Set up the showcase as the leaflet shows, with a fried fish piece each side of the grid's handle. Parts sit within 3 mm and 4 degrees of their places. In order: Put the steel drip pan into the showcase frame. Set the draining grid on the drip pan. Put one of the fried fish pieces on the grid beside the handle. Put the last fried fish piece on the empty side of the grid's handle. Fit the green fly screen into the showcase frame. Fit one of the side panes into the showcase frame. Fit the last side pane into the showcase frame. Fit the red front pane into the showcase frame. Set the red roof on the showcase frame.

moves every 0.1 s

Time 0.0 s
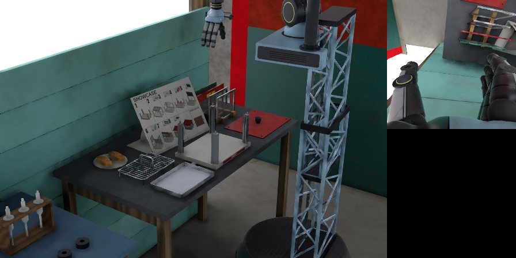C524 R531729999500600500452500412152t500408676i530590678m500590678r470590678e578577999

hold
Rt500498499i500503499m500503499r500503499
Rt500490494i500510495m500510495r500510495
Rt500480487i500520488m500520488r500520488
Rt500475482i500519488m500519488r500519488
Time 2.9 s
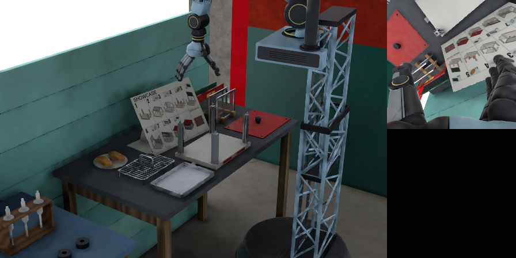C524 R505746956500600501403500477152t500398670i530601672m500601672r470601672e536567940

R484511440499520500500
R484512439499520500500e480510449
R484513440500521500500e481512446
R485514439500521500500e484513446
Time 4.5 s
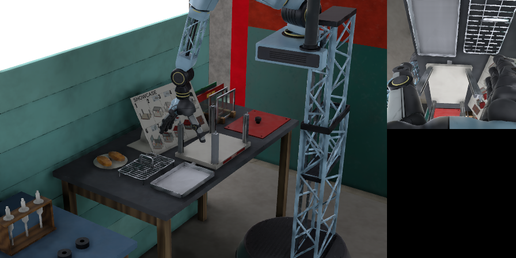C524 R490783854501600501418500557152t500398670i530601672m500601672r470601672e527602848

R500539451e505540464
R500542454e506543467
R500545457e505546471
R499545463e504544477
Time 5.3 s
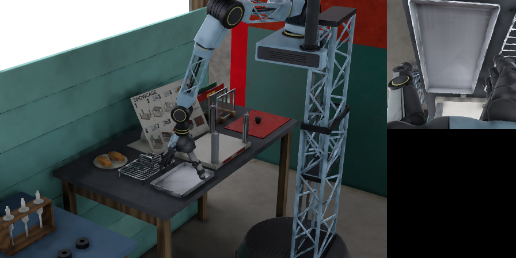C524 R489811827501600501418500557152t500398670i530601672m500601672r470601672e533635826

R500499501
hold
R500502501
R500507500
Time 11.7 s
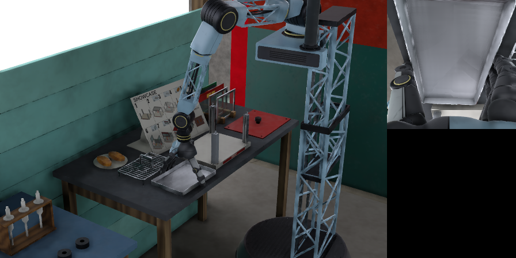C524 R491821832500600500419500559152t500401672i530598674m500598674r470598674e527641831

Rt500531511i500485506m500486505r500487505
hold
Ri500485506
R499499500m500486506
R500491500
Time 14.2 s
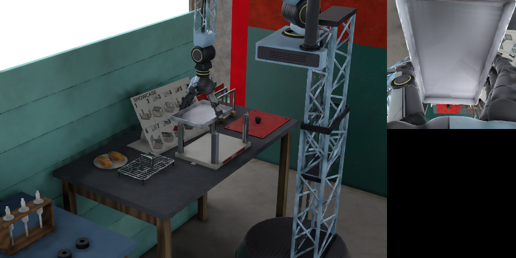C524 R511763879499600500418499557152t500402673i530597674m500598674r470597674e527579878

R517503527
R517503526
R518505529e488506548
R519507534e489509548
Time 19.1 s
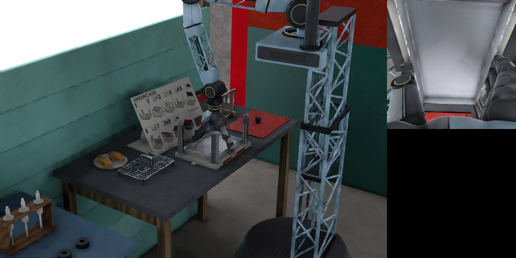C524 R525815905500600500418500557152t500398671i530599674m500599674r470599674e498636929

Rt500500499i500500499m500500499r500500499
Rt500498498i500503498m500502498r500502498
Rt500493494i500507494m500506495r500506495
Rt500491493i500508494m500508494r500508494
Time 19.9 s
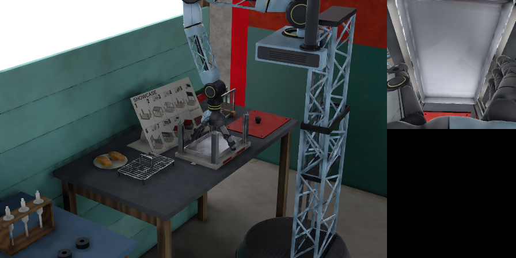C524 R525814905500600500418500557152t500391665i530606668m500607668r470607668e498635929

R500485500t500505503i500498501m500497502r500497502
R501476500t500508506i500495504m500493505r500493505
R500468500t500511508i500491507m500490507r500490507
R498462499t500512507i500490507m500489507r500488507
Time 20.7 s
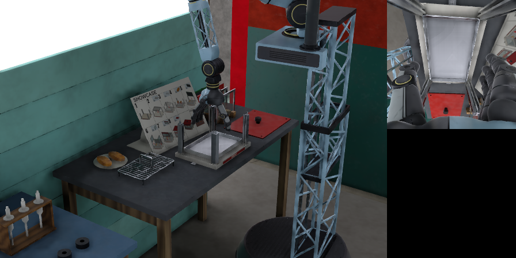C524 R522785903500600500417500556150t500412676i530586678m500585678r470585678e507605922

R484462491500495499500t500501500i500490500m500491500r500491500
R480465487500491500500t500501500i500491500m500491500r500490500
R477469484501487500500t500504500i500490500m500490500r500490500
R474474481501484499500t500508500i500490500m500490500r500490500
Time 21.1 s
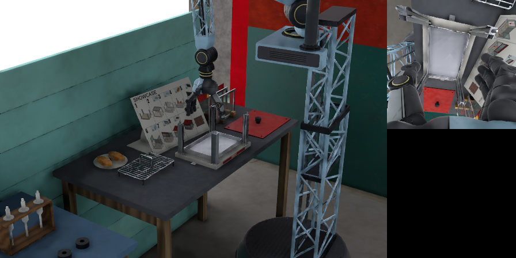C524 R513770897500600500410500543136t500414676i530574678m500573678r470573678e516587905

R471479478500483500500t500510500i500489500m500489500r500489500
R470485476500482500500t500511500i500489500m500489500r500489500
R469490475501481500500t500510500i500489500m500488500r500488500
R468496472501480500500t500510499i500489500m500488500r500488500
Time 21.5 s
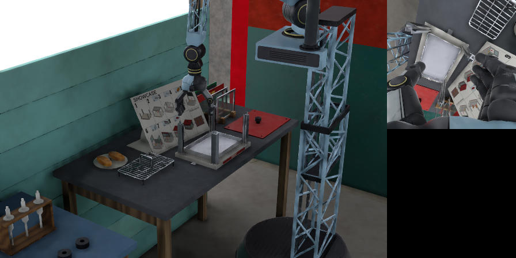C524 R500764886500600500401500516110t500426677i530560678m500560678r470559678e523582887

R468501471500479500500t500510499i500489500m500488500r500488500
R469506473500479500500t500510499i500489500m500489500r500489500
R469509475500479501500t500511500i500488500m500489500r500489500
R469512475500479501500t500512500i500488500m500488500r500488500
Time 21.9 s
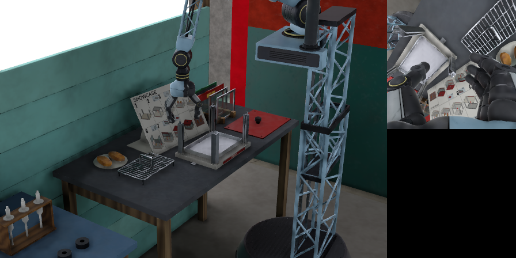C524 R488767876500600500401500488089t500436676i530549678m500548678r470548678e522587876

R469514476500479500500t500512500i500488500m500488500r500488500
R469517478500480500500t500512500i500488500m500488500r500488500
R469518480499480501500t500510500i500488500m500488500r500488500
R469520481499479501500t500511500i500494500m500495500r500495500
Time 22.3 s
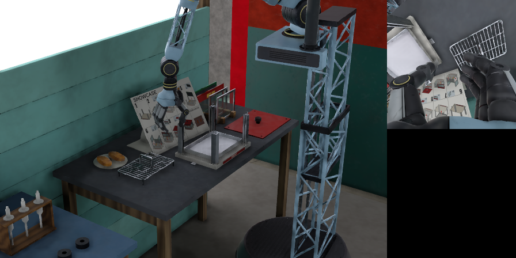C524 R473775865501600500411501455059t500450676i530533678m500532678r470532678e518597871

R468521483500480501500t500511500i500494500m500495500r500495500
R469523483500481501500t500512500
R469524484499482501500t500512500
R468524486499483501500t500505500
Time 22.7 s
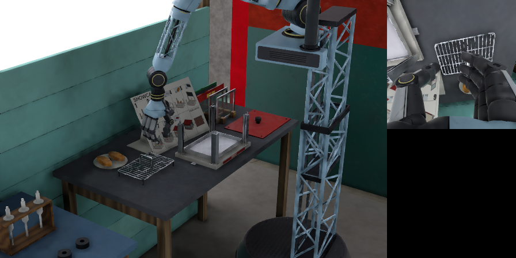C524 R460785857500600501427501431043t500463676i530529678m500529678r470529678e512611870

R469523487499484501500t500507498i500495499m500495499r500495499
R473522487500487501500t500502500i500499500m500499500r500499500e491532497
R478519490500490501500t500505500e493528497
R484514492500493501500t500506499i500498499m500498499r500499499e495521498
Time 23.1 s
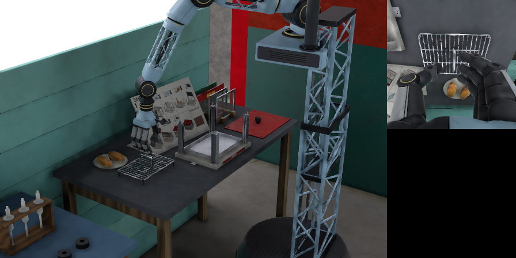C524 R449794852500600501441501419037t500467676i530527678m500527678r470527678e507625869

R489508495499496501500t500500501i500501500m500501500r500502500e497513499
R495503498t500501500e499505500
Re500501500
Rt500501500
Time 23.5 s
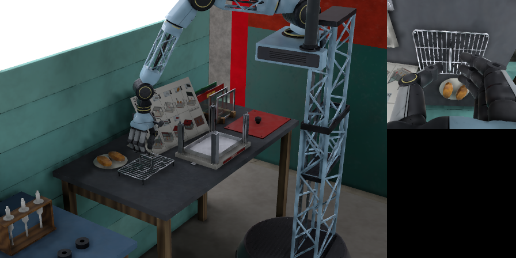C524 R447795851500600500443500418036t500468676i530528678m500528678r470528678e506628869

Ri500501500
R501502500t500502500i500497500m500498500r500498500
R501508500t500506500i500495500m500494500r500494500
R500513500t500509500m500491500r500491500
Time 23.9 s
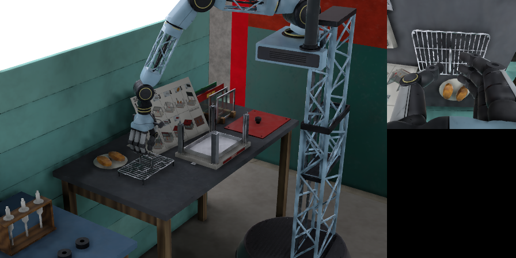C524 R447798851500600500443500418030t500472676i530525678m500525678r470525678e506630869

R500517501t500506500i500495500m500496500r500495500
R500518501t500505500i500495500m500495500r500495500
R501514500t500501500i500499500m500501500r500500501
R500508500t500503500i500499500m500498500r500498500
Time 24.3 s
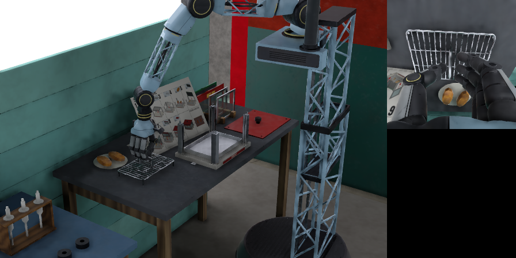C524 R447804851500600500443500418020t500477676i530521678m500520678r470521678e505636869

R500504500t500501500i500499500m500500501r500499500
R500502501t500504500i500495500m500496500r500495500
Rt500505500m500495500r500495500
Ri500495500m500494500r500495500
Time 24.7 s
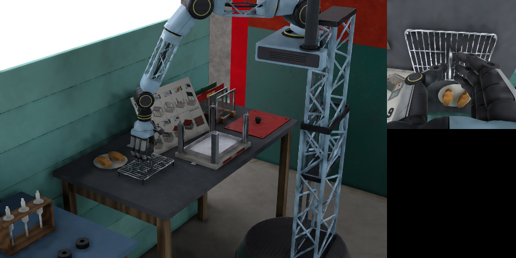C524 R447805851500600500443500418013t500481676i530517678m500517678r470516678e505637869

R500500500t500505500i500495500m500495500r500494500
Rt500499500i500495500m500495500r500494500
Rt500499500i500495500m500494500r500494500
Ri500495500m500495500r500494500
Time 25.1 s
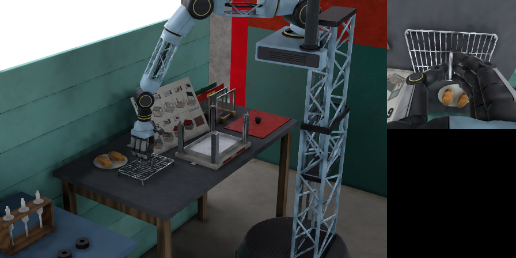C524 R447805851500600500443500418006t500481676i530511678m500511678r470511679e505637869

Ri500495500m500495500r500500499
Rt500505499i500499499m500499499r500498499
Rt500510497i500498498m500498498r500497498
Rt500513495i500496497m500496497r500494497
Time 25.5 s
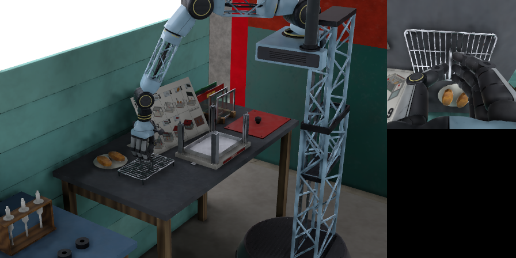C524 R447805851500600500443500418004t500482676i530510678m500510678r470510678e505637869

hold
Ri500494498m500494498r500493498
R501495500499500501500
R501485501495500504500
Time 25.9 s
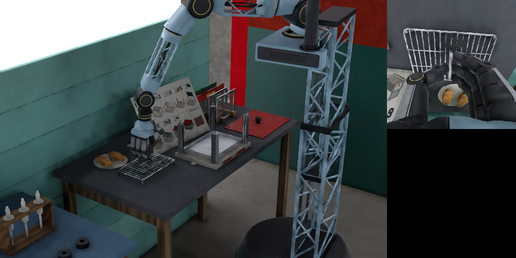C524 R447804851498600499443498418003t500483675i530510678m500509678r470509678e505636869

R502471502493500505500
R503455503495500503500
R505445502498500501500
R508441502
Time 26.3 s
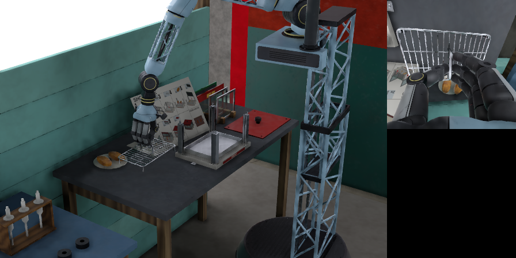C524 R448785852493599492443490418003t500484675i530510678m500510678r470509678e507618877

R513442506
R518443510
R524445513
R530450515
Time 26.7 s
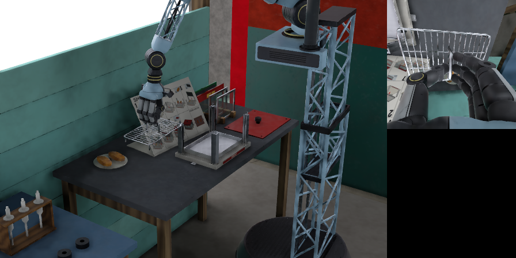C524 R457761856493599492443490418003t500484675i530510678m500510678r470509678e515595881

R537458519
R543467524
R547475529
R549485532
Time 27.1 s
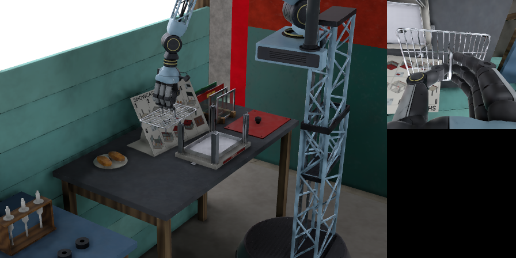C524 R475748867493599492443490418003t500484675i530510678m500510678r470509678e526577889

R550493534
R550499535
R549503536r500493497
R549506536
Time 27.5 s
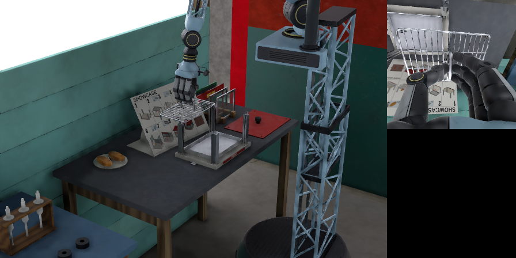C524 R496748883493599492443490418003t500484675i530510678m500510678r470509678e531569899

R548508536
R548510536
R547512534
R545514532
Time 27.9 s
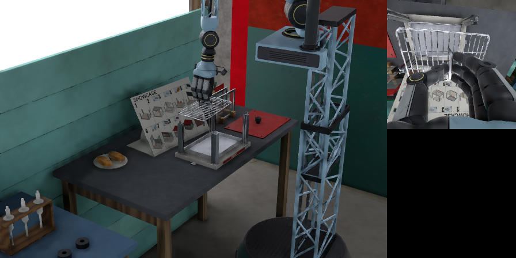C524 R516753898494600492443490418003t500484675i530510678m500510678r470509678e530569910

R537516526
R524519516e483519516
R511525508e478526509
R504537503
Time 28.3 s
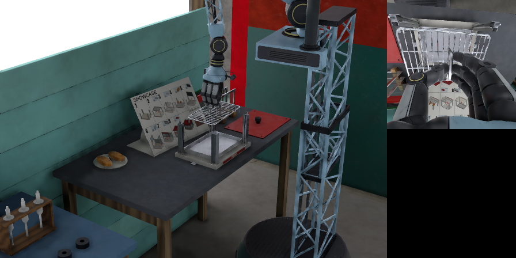C524 R525761904494600492443490418002t500484675i530510678m500510678r470509678e523577918

R501546500
R500551500
R500551500
R501546500
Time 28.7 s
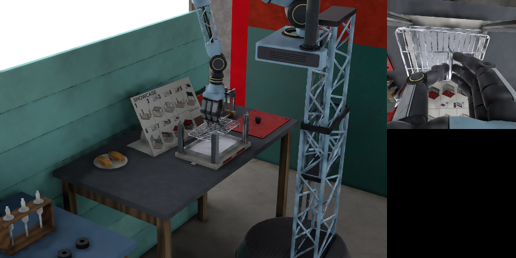C524 R525785904495600492443491418003t500484675i530510678m500510678r470509678e509600917

R501537500
R501520500
R500506500
hold
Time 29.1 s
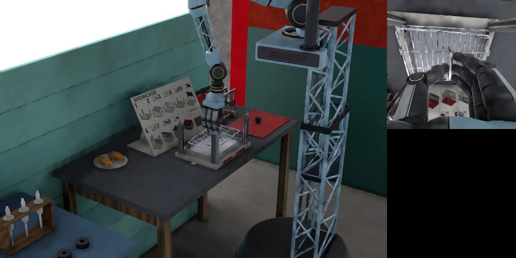C524 R525793904494600493443491418003t500484675i530510678m500510678r470509678e504611916

hold
R500504501497498502500
R501509502494497504500
R501510503494498504500t500509497r500492496
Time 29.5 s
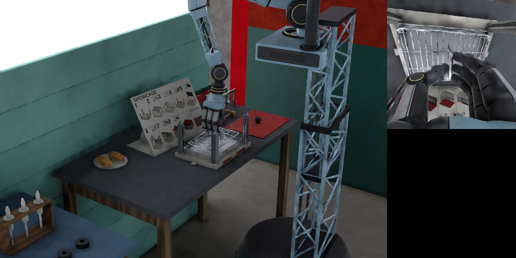C524 R525795904491599487446485417003t500484675i530510678m500510678r470509678e503614923

R501509502
R501508499
R501507498t500507498i500495498m500496498r500495498
Rt500503499i500498499m500499499r500498499
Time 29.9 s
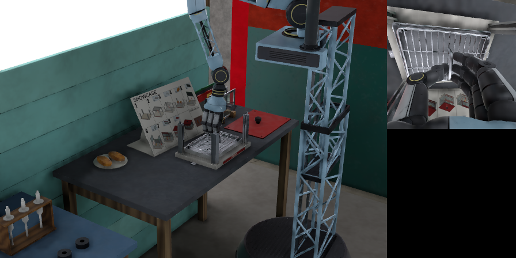C524 R525799904490599486446483417003t500483676i530511678m500509678r470508678e502619927

Rt500500499i500501500m500501500r500501500
Rt500499500
R500499500i500501500m500501500r500501500
Rt500499500i500501500m500501500r500501500
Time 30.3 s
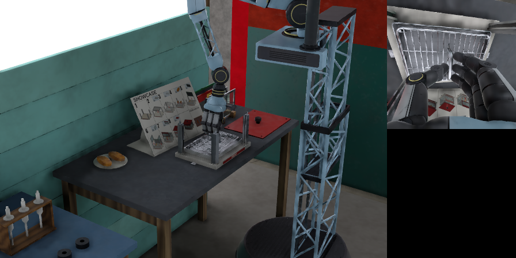C524 R525799904490598486446483418006t500482676i530512678m500511678r470510678e502619927

Rt500497500i500503500m500503500r500503500
Rt500493500i500508500m500508500r500508500
Rt500492500i500510500m500511500r500511500
Rt500494500m500509500
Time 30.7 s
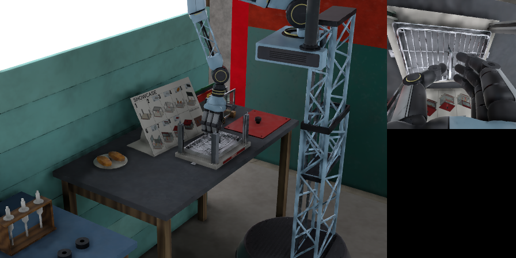C524 R525798904490598486446483418021t500475676i530520678m500519678r470518678e502619927

Rt500498500i500504500r500506500
R500499500
R500490500t500497500i500504500m500504500r500505500
R499478500t500494500i500507500m500507500r500508500
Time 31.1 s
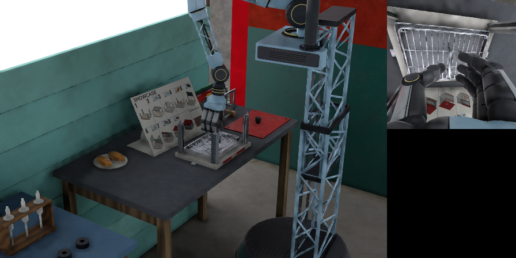C524 R525796904490598486446483418028t500473676i530524678m500524678r470524678e502618927

R494463499500503500500t500490500i500510500m500510500r500510500
R488453497500507499500t500489500i500511500m500511500r500511500
R475450494501513499500t500488500i500512500m500512500r500512500
R464453491501518499500t500488500i500512500m500512500r500512500
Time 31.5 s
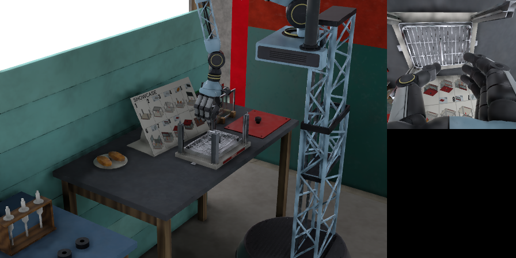C524 R517776903489599488435484426052t500461676i530537679m500537678r470537678e511597925

R454460486501521498500t500487500i500512500m500512500r500512500
R448468484502523498500t500487500i500512500m500512500r500512500
R445477483502525498500t500487500i500512500m500512500r500512500
R444485481501526498500t500487500i500512500m500512500r500512500
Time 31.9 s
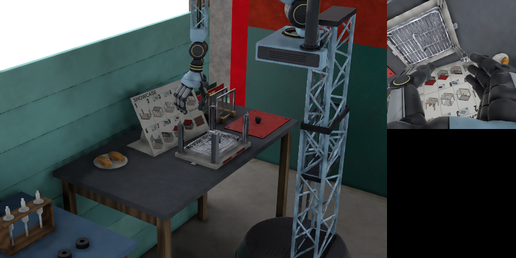C524 R495764896488599494413487453081t500447676i530551679m500551679r470551678e520581911

R444494481501526498500t500487500i500512500m500512500r500512500
R444501482501526498500t500487500i500512500m500512500r500512500
R444508481501527498500t500488500i500512500m500512500r500512500
R442513481501528498500t500490500i500510500m500509500r500509500
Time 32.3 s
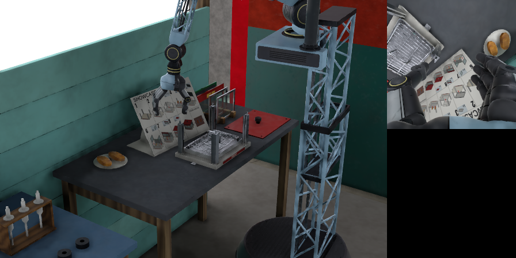C524 R471765887491600499401491492109t500433676i530565679m500565679r470566678e519586889

R442518482501529498500i500506499m500506499
R443523484500529498500
R445527486500528498500e488555459
R447529488500526499500e488559467
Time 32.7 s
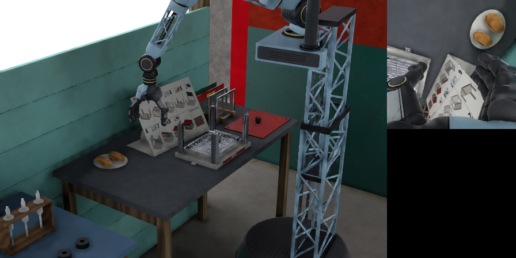C524 R450773881496600502405496529117t500429676i530569678m500569678r470569678e514607868

R450531488500524500500e487560478
R452532489499523500500e485560491
R454532491499521500500e483556507
R457531493499518500500e482553519
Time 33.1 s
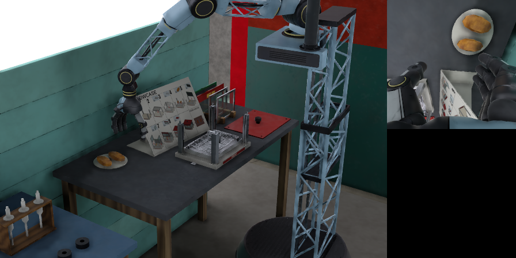C524 R429786875499600502420498560118t500428676i530569678m500570678r470569678e508633863

R460529495499516501500
R464526496499513501500
R469524495499508501500
R471523496499505501500
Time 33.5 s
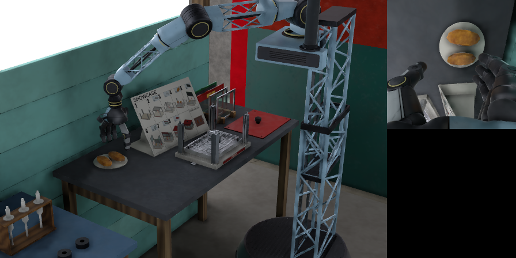C524 R412798870501600501434500575118t500428676i530569678m500570678r470569678e504656868

R474521497499504501500
R478518499499503502500
R482515498
R484513499
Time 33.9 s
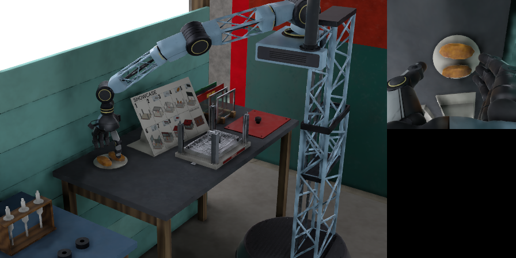C524 R403805868500600501437500577118t500428676i530569678m500570678r470569678e503677876

R490509500
R496505502
hold
R500500501
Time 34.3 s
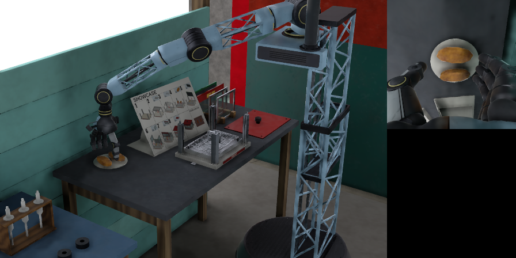C524 R401807868500600501436499577118t500428676i530569678m500570678r470569678e504685880

hold
hold
Re499500499
R500499500e499498497
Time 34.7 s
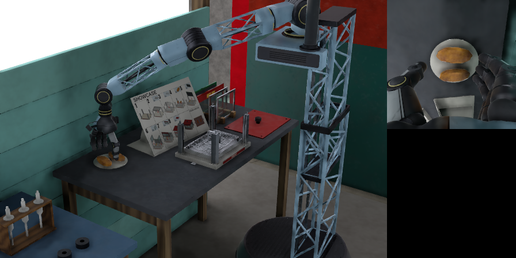C524 R401807868499600500436499577118t500428676i530569678m500570678r470569678e504685880

Re498495494
R500498500e497493492
Re497494492
Re497495493
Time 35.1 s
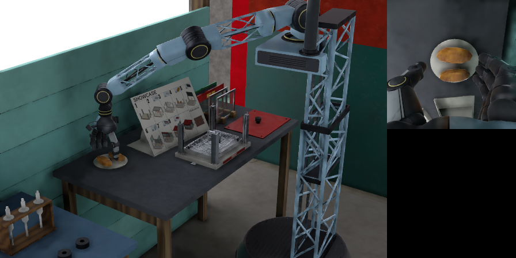C524 R401807868499600500436499577118t500428676i530569678m500570678r470569678e503682877

Re498497493
Re498498494
Re498499495
Re499500495
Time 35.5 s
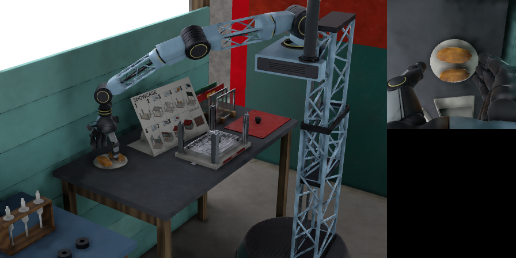C524 R401807868499600500436499577118t500428676i530569678m500570678r470569678e502681875

Re499500496
Re499500497
Re499502497
R500499500e499502497
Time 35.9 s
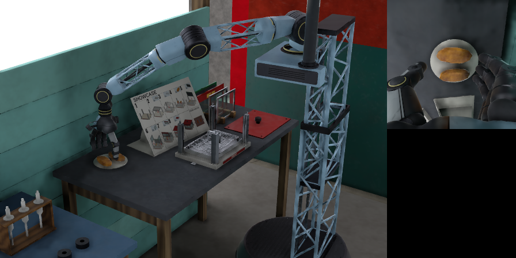C524 R401806868499600500436499577118t500428676i530569678m500570678r470569678e502680873

hold
hold
Re499501499
hold
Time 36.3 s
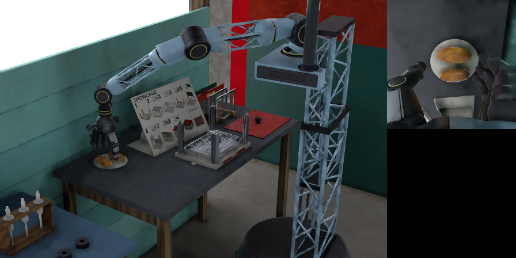C524 R401807868499600500436499577118t500428676i530569678m500570678r470569678e502681873

hold
R500499500
hold
hold
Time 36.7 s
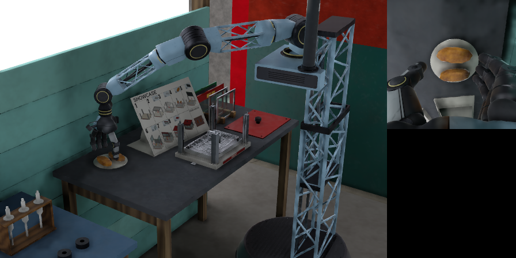C524 R401807868499600500436499577118t500428676i530569678m500570678r470569678e502681872

hold
hold
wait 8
R495504499
R490510498500499500500t500504499i500498500m500498500r500499499
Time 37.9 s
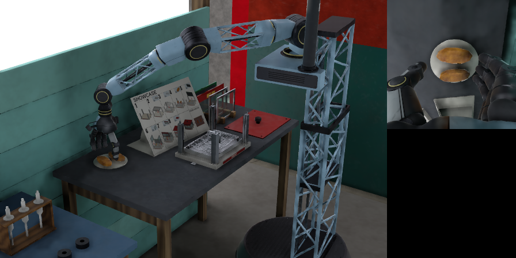C524 R400807868499600500436499577118t500428676i530569678m500570678r470569678e502683873

R488518499t500505499i500495500m500495500r500496499
R490521499t500502500i500499500m500499500r500501500
R496519499t500503501i500498501m500498501r500500501
R499514499t500499500i500498500m500498500r500497500
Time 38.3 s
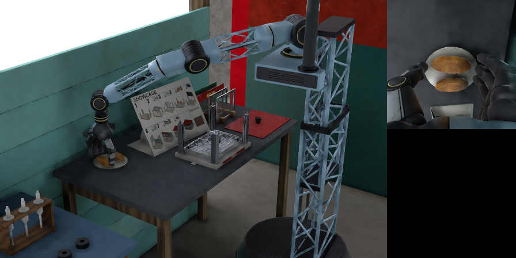C524 R397815867500600501436499577112t500432676i530567678m500567678r470568678e502699880

R500507499499499500500t500502500i500494500m500494500r500492500
R500504500t500505500i500491500m500491500r500490500
Rt500509500i500489500m500489500r500489500
Rt500510500i500489500m500488500r500488500
